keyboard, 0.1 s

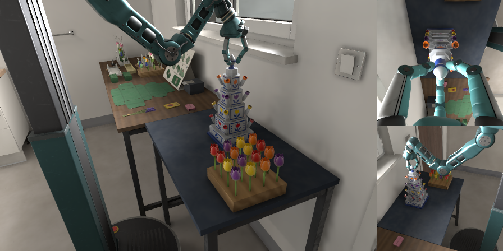R 162 242 1020, 0 100 0, -99 0 16, 27, tips 0 -21 152, 20 12 152, -19 11 153. Base. Camera 608, -3 46 89, 100 7 0

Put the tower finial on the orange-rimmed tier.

> z2 index 1 1 0
